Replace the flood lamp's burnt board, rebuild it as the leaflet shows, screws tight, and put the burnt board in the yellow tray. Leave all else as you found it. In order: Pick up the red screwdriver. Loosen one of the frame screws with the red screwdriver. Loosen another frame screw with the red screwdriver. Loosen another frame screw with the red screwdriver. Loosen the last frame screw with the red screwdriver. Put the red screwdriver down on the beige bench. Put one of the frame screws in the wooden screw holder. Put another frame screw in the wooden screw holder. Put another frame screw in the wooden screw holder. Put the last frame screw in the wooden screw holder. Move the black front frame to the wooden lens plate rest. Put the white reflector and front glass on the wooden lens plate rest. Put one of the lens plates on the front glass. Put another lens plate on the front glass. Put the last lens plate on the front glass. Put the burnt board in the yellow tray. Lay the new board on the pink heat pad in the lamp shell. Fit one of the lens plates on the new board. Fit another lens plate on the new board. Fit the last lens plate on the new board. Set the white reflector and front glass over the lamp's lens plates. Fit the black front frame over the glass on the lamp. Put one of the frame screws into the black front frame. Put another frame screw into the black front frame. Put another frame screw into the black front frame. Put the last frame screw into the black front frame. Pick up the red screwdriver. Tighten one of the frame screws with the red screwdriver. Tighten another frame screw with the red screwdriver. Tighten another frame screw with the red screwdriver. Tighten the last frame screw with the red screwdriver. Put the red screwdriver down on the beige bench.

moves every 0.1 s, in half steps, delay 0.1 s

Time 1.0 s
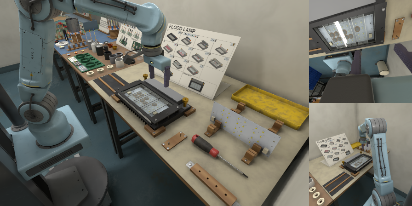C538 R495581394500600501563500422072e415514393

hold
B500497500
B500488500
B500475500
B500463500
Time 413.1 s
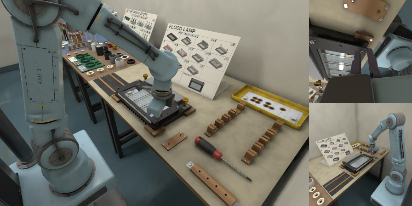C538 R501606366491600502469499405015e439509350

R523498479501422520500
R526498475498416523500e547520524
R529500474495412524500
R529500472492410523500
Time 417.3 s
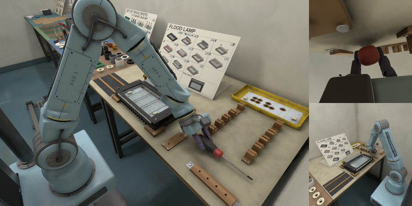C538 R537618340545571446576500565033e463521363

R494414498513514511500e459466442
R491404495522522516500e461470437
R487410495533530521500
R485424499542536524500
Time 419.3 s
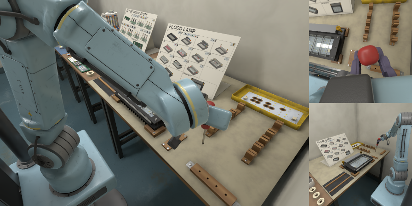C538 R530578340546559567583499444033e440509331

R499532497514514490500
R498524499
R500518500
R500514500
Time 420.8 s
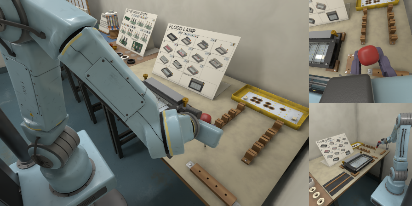C538 R530586340555551567577500436033e444509329

R500510496469500527500
R499510497466500528500
R500508500468500524500
R500508496467502526500
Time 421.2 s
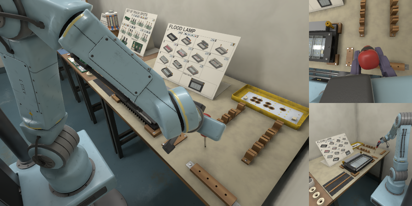C538 R529587339545570555578501437032e441509332

R499508497467502526500
R497508497467500526500
R500508496466500528500
R498508495471502526500
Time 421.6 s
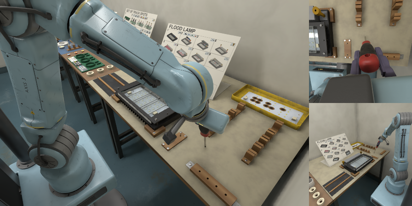C538 R529587339531587538577499437032e441509335

R501506498475502521500
R506504507476500519500
R517500519476500519500
R523500525475500521500
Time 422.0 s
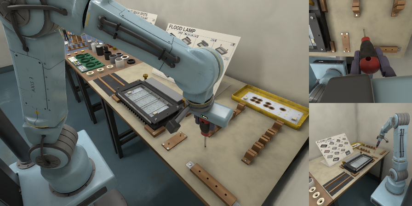C538 R530587339519596522577500437032e445510337

R525500531475500521500
R525502531478500520500
R522504527482502515500
R513506516491502507500
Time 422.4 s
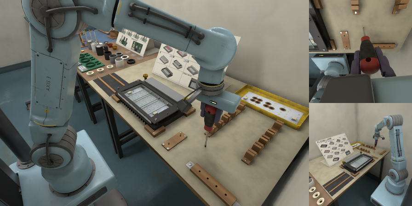C538 R534586345503600504577500437031e455513343

hold
R502508501
hold
R503508503503498499504
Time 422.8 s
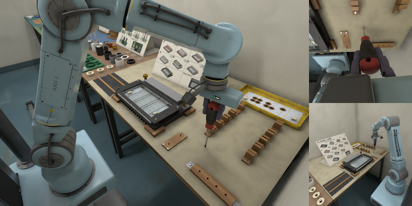C538 R536586347500600499577500436031e458515345

R504502501
R503496503
R501490503
R500486500
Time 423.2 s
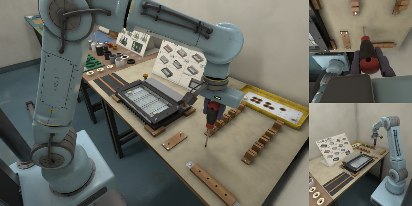C538 R536585347500600500577500437031e458515345

hold
R500498500
hold
hold
R498488499
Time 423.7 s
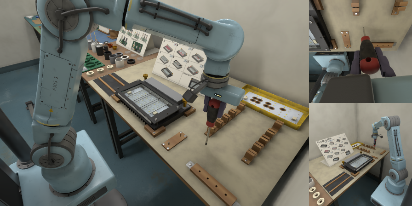C538 R536584347500600500577500437031e457514345

R495474502500494500500
R479466509500476500500
R464462517500456500500
R442460524500432500500
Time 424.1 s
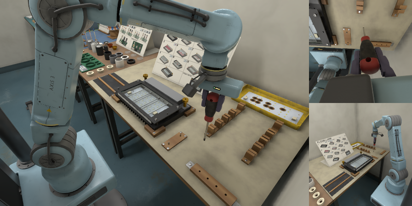C538 R533578348500600500585500447031e454513344

R427458531499410502500
R414460537499398502500
R412466538500392500500
R409472539502390501500
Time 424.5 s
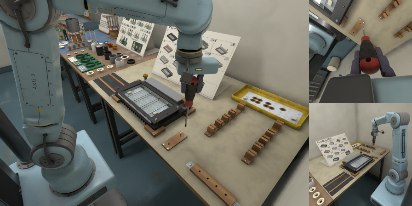C538 R516570355500600500599500514031e440508342

R414478537501396503500
R426488533499410502500
R442496525500428500500
R462506516502454501500
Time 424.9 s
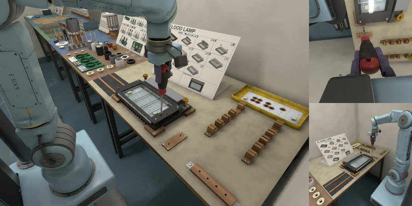C538 R499566363500600499565500576031e424506338

R480512508502476501500
R492510505500488500500
hold
hold
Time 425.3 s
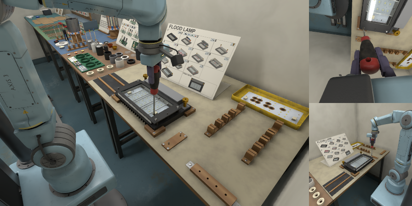C538 R495568365500600500550500587031e419506337

hold
R506506496
R511512493
R510516495
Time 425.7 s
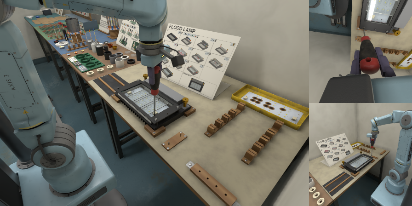C538 R496569364500600500550500587031e419506337

R505514498
R503512499
R501510498
hold
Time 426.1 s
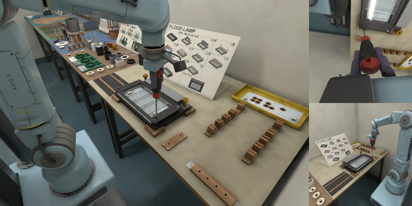C538 R497571364500600500550500587031e421506338

hold
hold
R495504502500540500500
R490506505500580500500
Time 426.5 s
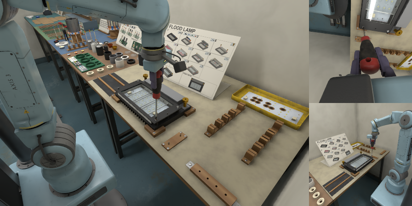C538 R496571363500600501553500585031e421506338

R487506506498594499500
R488506509500594500500
R490506509500594500500
R491506512500594500500
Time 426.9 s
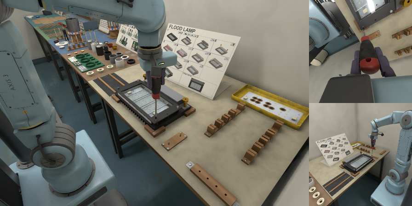C538 R494571365500600500595500530031e419506337

R493506514500594500500
R494506515500594500500
R499504515500594500500
R501504515500596500500
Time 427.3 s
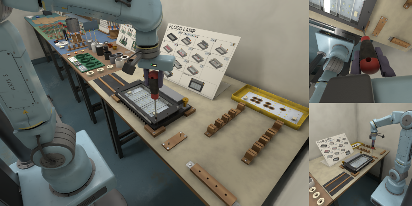C538 R492572367500600500592500461031e418506338

R503504514500596500500
R505504515500594500500
R509504512500594500500
R511504510500596500500
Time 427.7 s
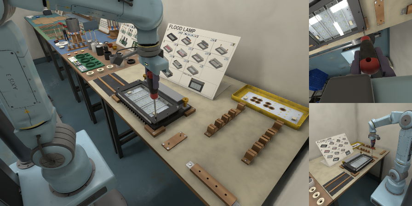C538 R493572370500600500544500410031e420506338

R512504509500596500500
R512504507500596500500
R515504506500598500500
R512504502500574500500
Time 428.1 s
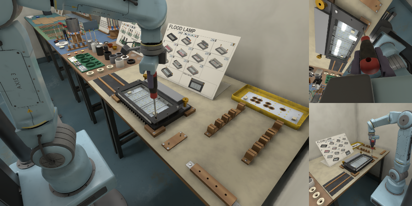C538 R495572372500600500473500404031e423506339

R506504502500534500500
hold
R500504500
hold
R504504500503526499500
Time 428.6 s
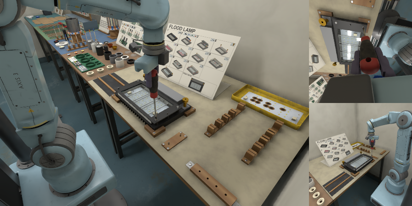C538 R497572372500600499451499413031e424506340

R510504497501568498500
R515504495500592500500
R515504493500600500500
R512504490500602500500
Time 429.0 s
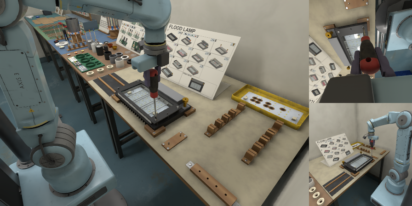C538 R498572372500600500420500441031e425506340

R509504488501602498500
R507504486500602500500
R505504487500600500500
R503504486500602500500
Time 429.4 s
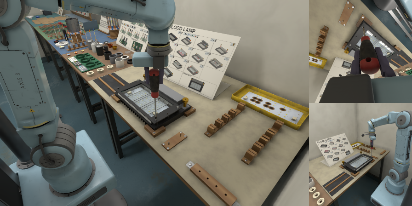C538 R501572370500600500401500513031e427506340

R499504485500600500500
R497504486500600500500
R496502488500582500500
R500498500500510500500
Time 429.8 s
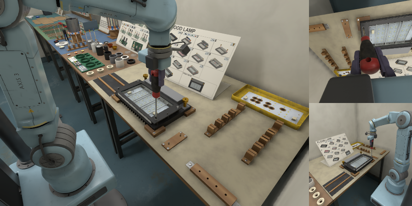C538 R501572366500600500437500578031e426506340

R503492510500438500500
R503490514500406500500
R501494513500402500500
R499498515500402500500
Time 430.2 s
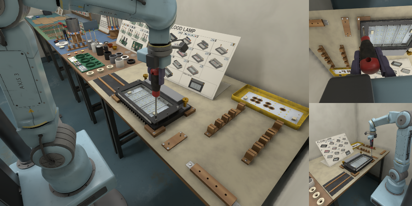C538 R501571368500600500418500558031e426506340

R494500515500400500500
R493500514500398500500
R490500511500398500500
R488498509499398502500
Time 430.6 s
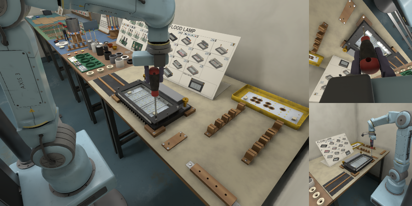C538 R500570371500600500401500486031e426506340

R486498508499398502500
R485500505500400500500
R485500501500402500500
R485500499500402500500
